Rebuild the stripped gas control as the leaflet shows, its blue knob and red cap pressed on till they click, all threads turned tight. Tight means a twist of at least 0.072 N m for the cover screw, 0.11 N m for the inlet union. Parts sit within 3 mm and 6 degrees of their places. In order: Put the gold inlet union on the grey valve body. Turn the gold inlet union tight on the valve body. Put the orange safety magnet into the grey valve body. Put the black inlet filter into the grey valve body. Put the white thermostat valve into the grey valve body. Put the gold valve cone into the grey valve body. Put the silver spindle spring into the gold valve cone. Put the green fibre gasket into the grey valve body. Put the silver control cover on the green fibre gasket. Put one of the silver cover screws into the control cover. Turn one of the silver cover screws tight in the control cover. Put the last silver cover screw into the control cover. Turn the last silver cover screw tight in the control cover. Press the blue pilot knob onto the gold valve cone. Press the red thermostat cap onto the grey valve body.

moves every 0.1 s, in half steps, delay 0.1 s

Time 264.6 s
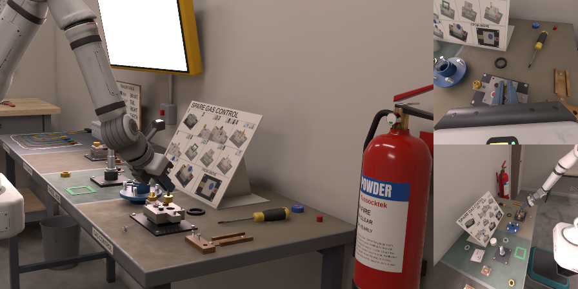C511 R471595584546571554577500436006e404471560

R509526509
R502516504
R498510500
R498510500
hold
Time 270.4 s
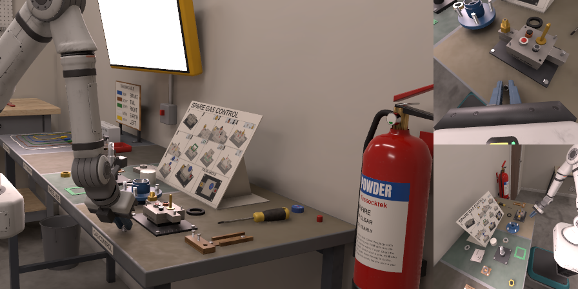C511 R445616572522575562594500467012e414482544

hold
R500500500500500500496
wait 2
R506472502500502500500
R517444507500506500500
R544428522500516500500
R575426536500528500500
R594428543500534500500
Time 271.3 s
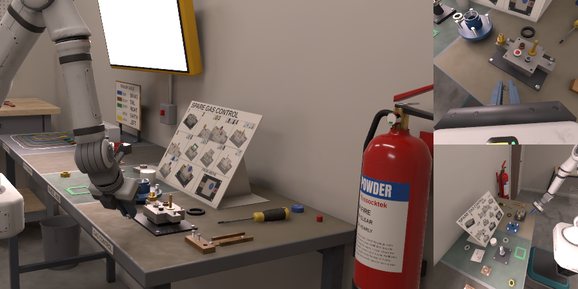C511 R449606574526575561592500461012e407475550

R592434543502534500500
R573456532502528498500
R552480522502522498500
R527494512
R508498503500504500500
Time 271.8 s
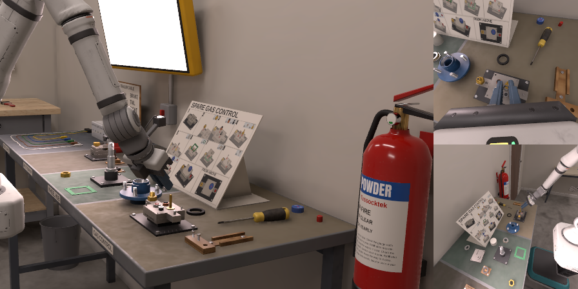C511 R470593584541575552578500437012e401469561

hold
hold
R500500500
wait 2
R504506506
R509514509
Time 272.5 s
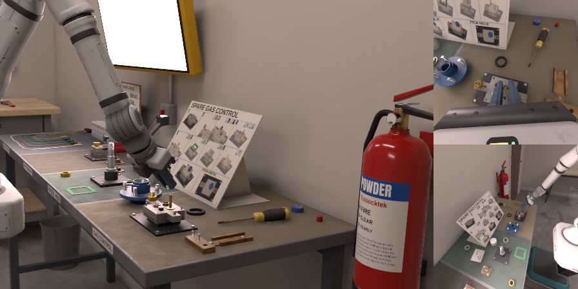C511 R472593584542575551577500436012e401469562

R509516507
R502514502
R500512500
R500510500
R500506500
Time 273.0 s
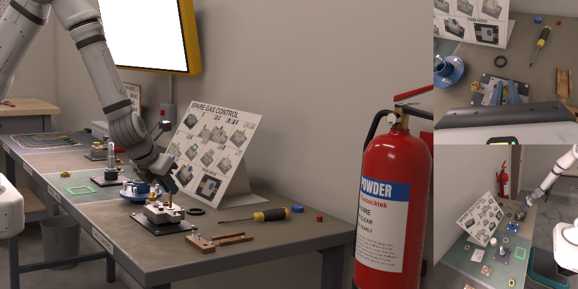C511 R473597585542575551577500436012e405471562

hold
hold
hold
R500510500
R500520500
R500524500
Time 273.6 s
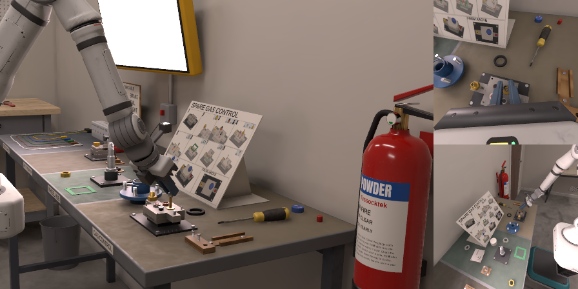C511 R473598585542575551577500436012e406472562

R500524500
R498524500
R500522500
R500512500
hold
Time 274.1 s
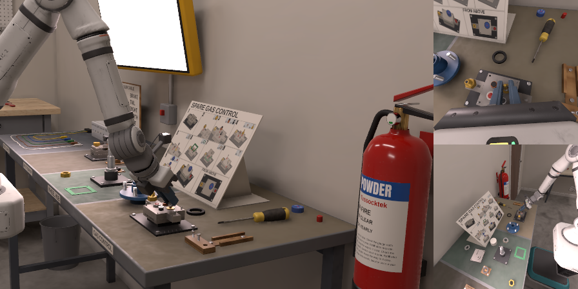C511 R473604585542575551577500436012e412476561

hold
R500502500
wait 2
R500502500500500500510
R500502500500500500505
hold
R500502500
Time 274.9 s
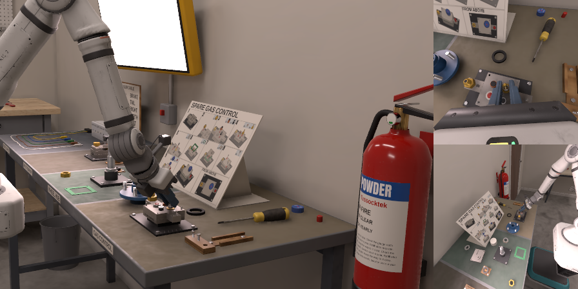C511 R473605585542575551577500436017e412476561

hold
hold
R500476500
R498450502
R489434511500494500500
R476432524500488500500
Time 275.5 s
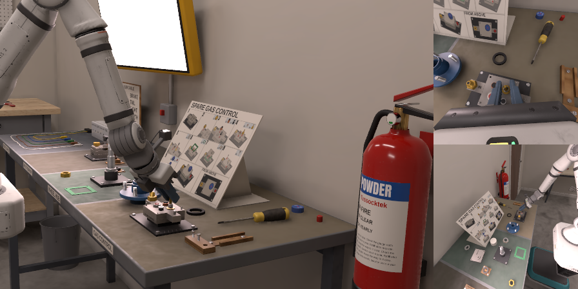C511 R473600586542575551577500436017e408473562

R452440550500478500500
R426452574500466500540
R413466587500460500540
R411476590500458500540
R409484590500456502540
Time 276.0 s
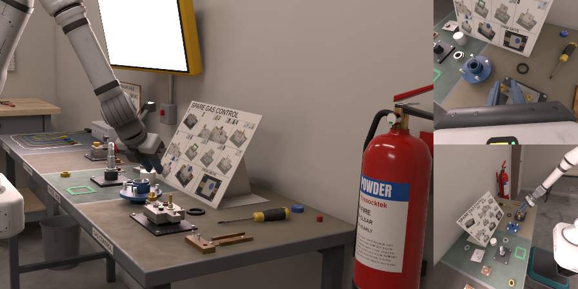C511 R458586601529575559590500456027e391464568

R407488590500456502540
R407492590500456500540
R407496590502456500540
R407502590502458502500
R407508590500458502500
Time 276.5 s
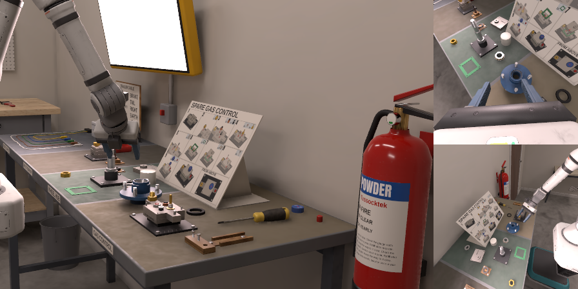C511 R433583625504576565600500495072e383461576

R407512588500456500500
R407516586502456500500
R409524586502458502500
R414532581500460502500
R429544566500468500500
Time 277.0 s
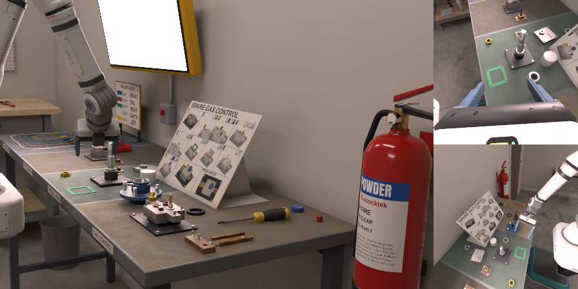C511 R409587648478576562594500534094e382462588

R448554548502476500500
R468560531502484500500
R482562520500490500500
R489558509
R494550502
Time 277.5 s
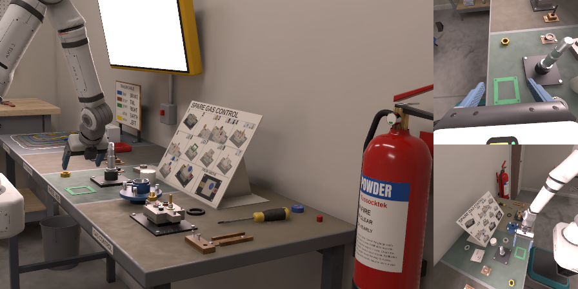C511 R396601660466576556585500553094e390470605

R500530498
hold
R500500500
hold
hold
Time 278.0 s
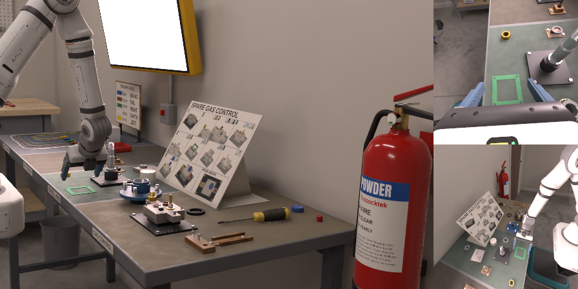C511 R396608660466576556585500553094e395475610

hold
hold
hold
R498520500
R498542500
R498548502
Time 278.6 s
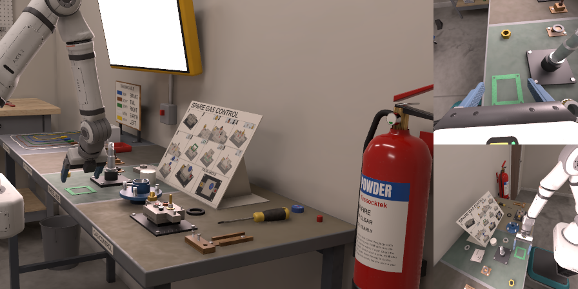C511 R395611660466576556585500553094e396476611

R500540502
R500522500
hold
R500504500500500500500
hold
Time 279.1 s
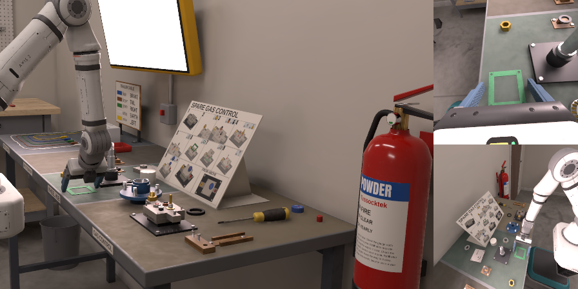C511 R395617661465575556585500553094e401482616

hold
R500500500
R500498500
hold
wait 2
R500500500
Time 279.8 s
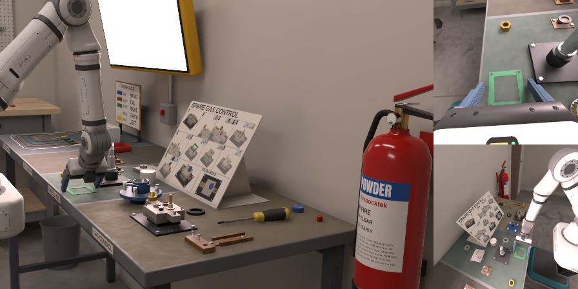C511 R395617661465575556585500553094e401482616

R500502500
hold
hold
R500502500
R500504500
hold
hold
R500504500500500500481
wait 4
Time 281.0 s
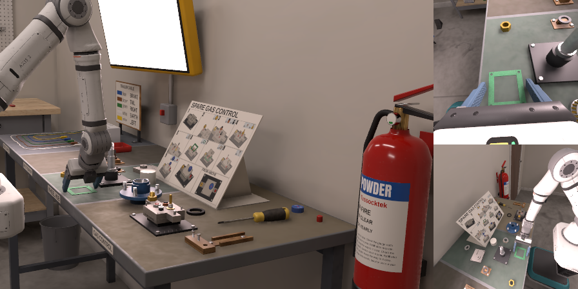C511 R396617661465575556585500553083e402482616

hold
hold
R498504500498500500495
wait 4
R502480498504498496500
R507454493507494489500
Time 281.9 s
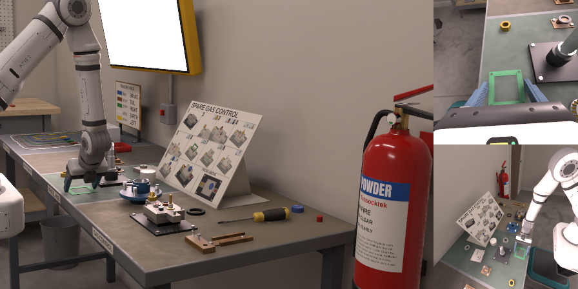C511 R396617661465575556585500553079e402482616

R522438478512478481500
R537436463514462473500
R548450454512454469500
R548468450508452469500
R544478452504450470500
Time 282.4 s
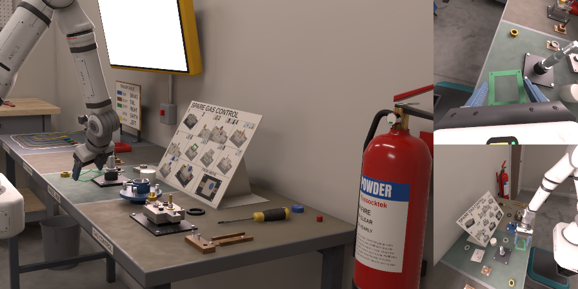C511 R404602652466577554563476574079e396472602

R543482456502450470500
R539484459500450470500
R535486461498448472500
R535488463496448472500
R533490463494448474500
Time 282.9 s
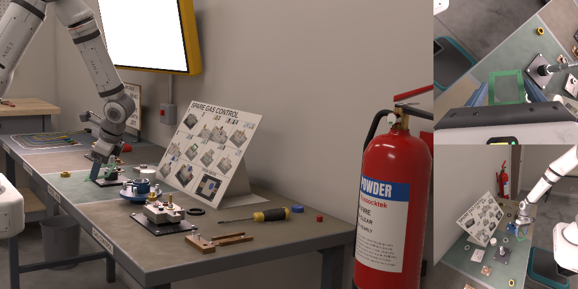C511 R415598640466586538513465593079e394468595

R533488463492448475500
R533488465490448477500
R531490465488448479500
R533492465488446479500
R533492463486446479500
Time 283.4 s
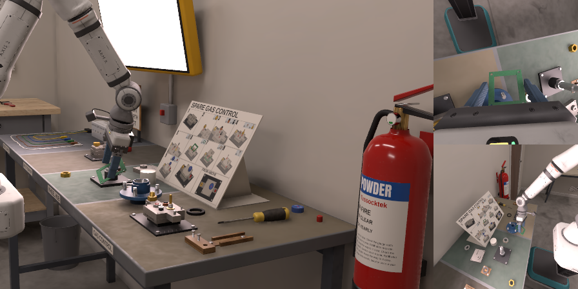C511 R424595630473595515460475588079e391466593

R533492463486446481500
R533492463485448483500
R535494463481448484500
R537494463479448486500
R537492463479446488500
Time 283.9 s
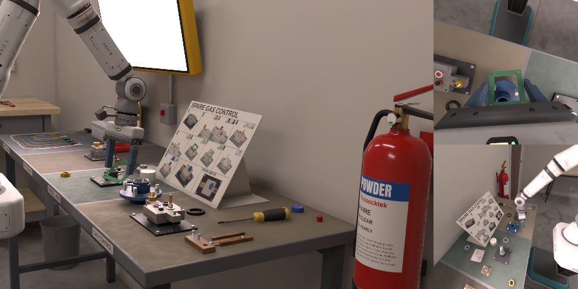C511 R433593620488599490419496559079e389466593

R537492463479446488500
R537492461477448490500
R539494461473448492500
R543494460473448492500
R545494458471450494500
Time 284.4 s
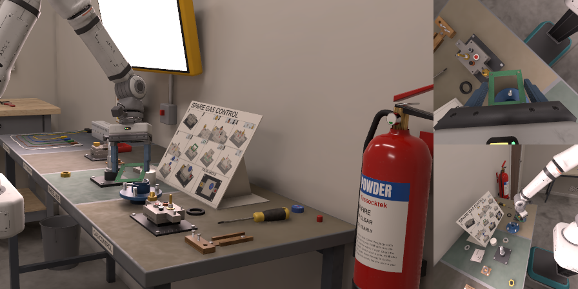C511 R444591610507594467401511511079e389466595

R546494454469450494500
R550494452470450496500
R554494447468452499500
R561494439466456499500
R565500438468462501500
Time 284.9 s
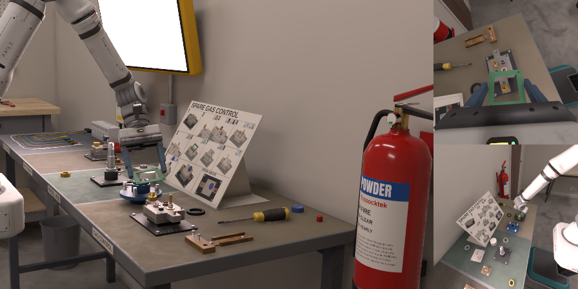C511 R458589596529582450408509462079e392468596

R546518454478476504500
R524532474488492505500
R509524489
R502510496498502502500
R498500498
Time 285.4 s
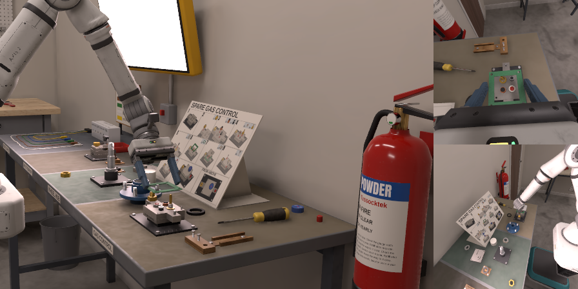C511 R467594588534575443414500449079e401473597

hold
hold
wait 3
R505516492
R509532483502500500500
R510540479
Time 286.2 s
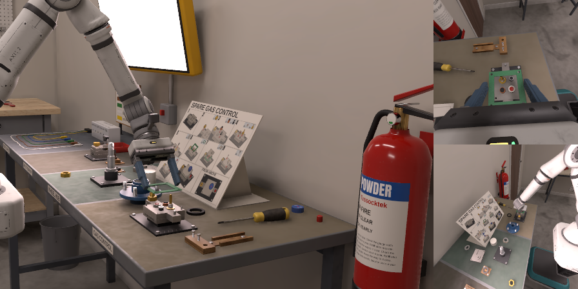C511 R467595587533575443414500449079e402474597

R509536481
R505526490
R502516496
R500512500
R500510500
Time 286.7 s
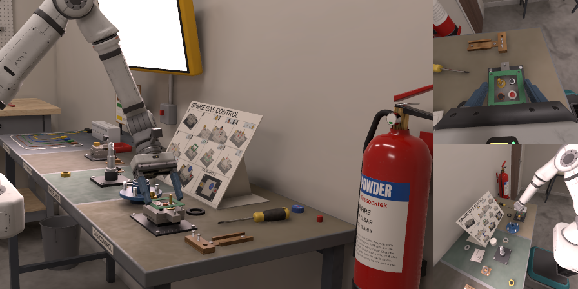C511 R469603583533576444414500449079e408478598

hold
hold
hold
R500504500
R500510500
hold
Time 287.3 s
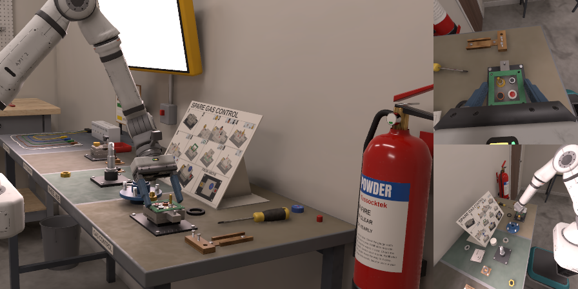C511 R469605583533576444414500449079e409479598

hold
hold
R500502498
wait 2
R500502500502500500510
R500502500502500500506
hold
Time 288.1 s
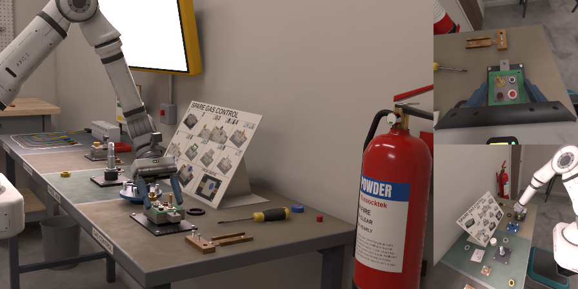C511 R469606583533576444414500449079e410480598

hold
hold
hold
R500492500
R498482500
R493458509
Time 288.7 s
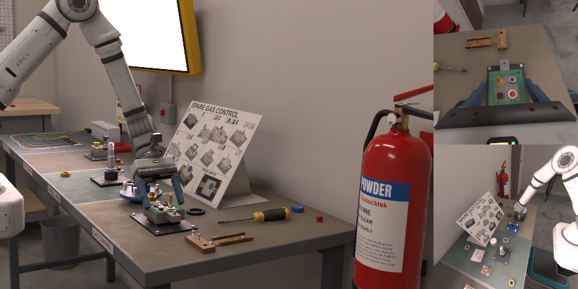C511 R469606583533576444414500449085e410479598

R484440521504498502500
R464440549508498505500
R444454577513496509509
R434468596515496511500
R430478600517496511500
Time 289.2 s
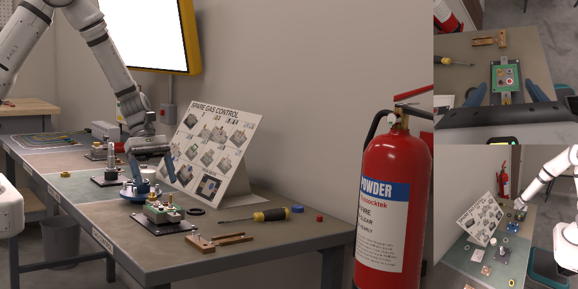C511 R461593594531580449415500448088e397470597

R430484600517496511500
R432488604517498513500
R441490611517498513500
R451494614517496513500
R461498618517496511500
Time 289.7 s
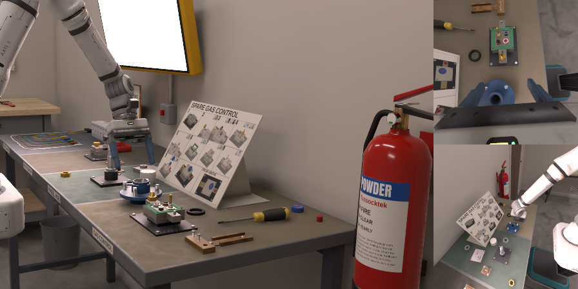C511 R444588622524590463416500445094e384467601

R470502621517496511500
R478504622515496511500
R486506624515498511500
R494510623515498511500
R498512623513496509500
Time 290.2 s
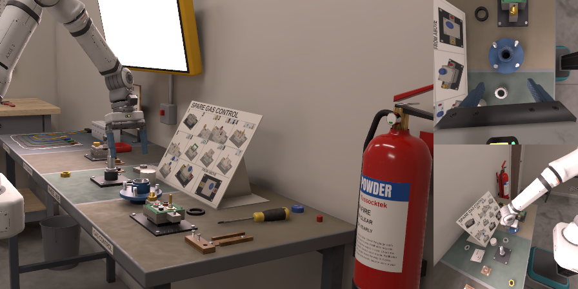C511 R437588654517596477418500442094e384471613

R504514622513496509500
R508514624513498509500
R510516622513498509500
R512516621511498509500
R512516621511498507500
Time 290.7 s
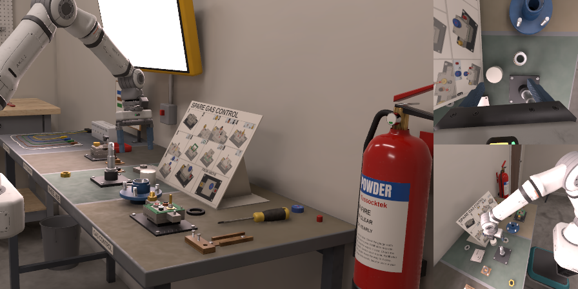C511 R438591687509599488420500440094e389484629

R512518619513498507500
R511526611513498507500
R510534598511498507500
R508546572508498505500
R506554546
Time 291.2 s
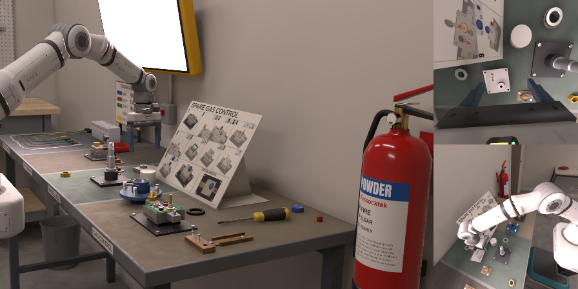C511 R441597717502600497421500439094e395506645

R504554522
R501548508502500500500
R500528500
R500510498
hold
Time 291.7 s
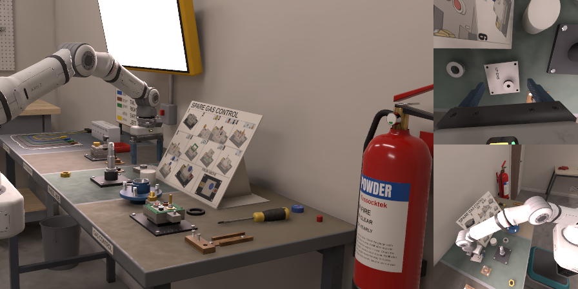C511 R442609724501600500421500438094e397517650

hold
hold
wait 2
R506510503500496502500
R510520505500494502500
R508528503
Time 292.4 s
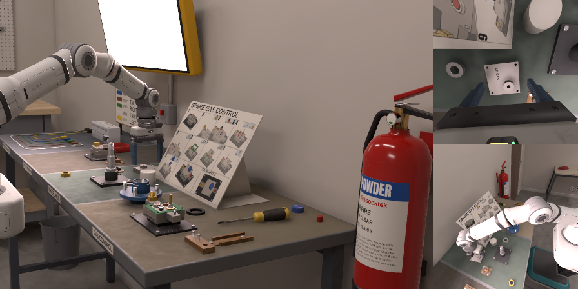C511 R442610724500600500422500437094e398518650

R504524502
R500524500
R500522500
R500514500
hold
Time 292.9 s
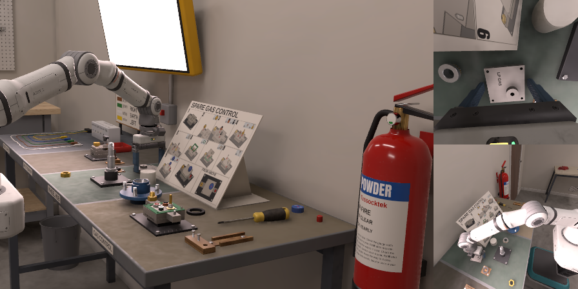C511 R444617725500600500423500436094e399523652

hold
R500500498500500500460
R500500498500500500460
R500498500500500500460
hold
R498500500500500500460
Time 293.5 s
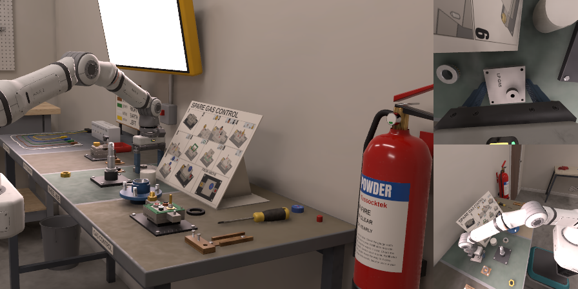C511 R444617725500600500423500436080e399524652

R498500500500500500490
R498500500500500500490
R500500500500500500490
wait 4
R500474498
R500444496500502500500
R499408490500506500500
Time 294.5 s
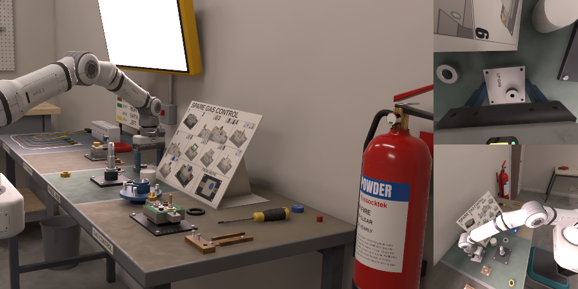C511 R444616725500600500423500436080e399522651

R500388480500512500500
R501382466500520500500
R502390450500530500500
R502400432498540500500
R501412416498550500500
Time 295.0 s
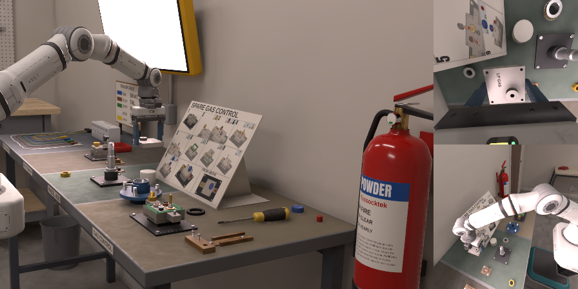C511 R444588717500600501414500449080e396503642

R500430402500558500500
R501446392500564500500
R503462385498568502500
R505474383498572502500
R506482381500574500500
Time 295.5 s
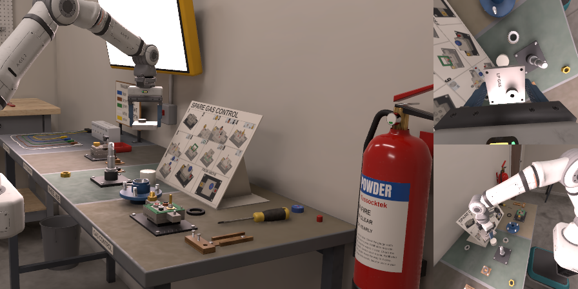C511 R444571690500600500400500502080e391480622

R508484379500574500500
R510488377498576502500
R514492378498578502500
R518496380498578500500
R522498380498580500500
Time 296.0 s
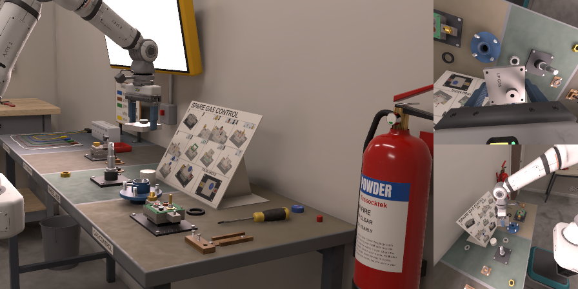C511 R446568657500600501426499567080e385467602

R526500381500582500500
R530504381500584500500
R537508383498586500500
R541512384498586500500
R545514386498586500500
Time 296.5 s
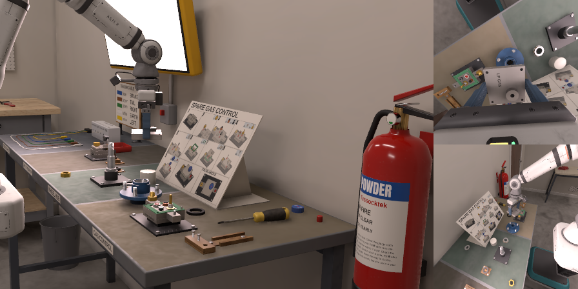C511 R452569625500600501495499600080e383462587

R545518386500588500500
R545526390500586500500
R546532396498582500500
R537542417498566500500
R527552440498546498500
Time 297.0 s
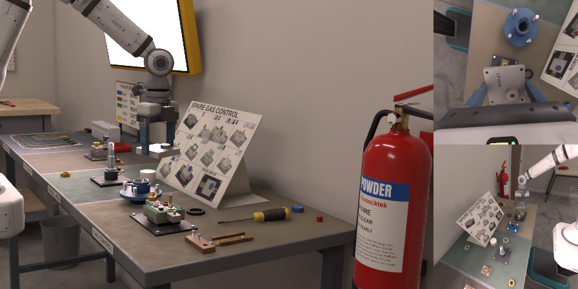C511 R463575595500600501569500572080e390463578

R517558462498530498500
R512560477500518500500
R505558488500508500500
R502550494500504500500
R500528500
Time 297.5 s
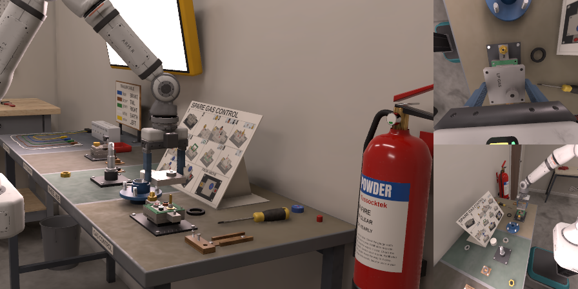C511 R468590585500600500586500551080e401469576

hold
hold
hold
hold
hold
hold
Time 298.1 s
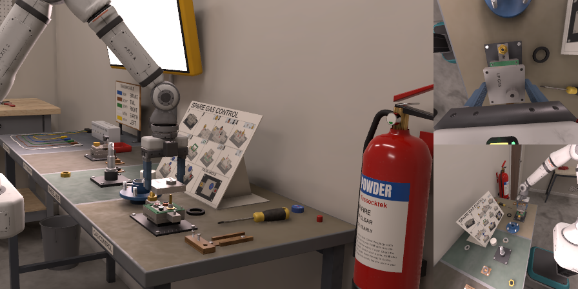C511 R468594585500600500586500551080e403470577

hold
R498506500
R498514500498500498500
R498524500
R498528500
R500530500
R500530500
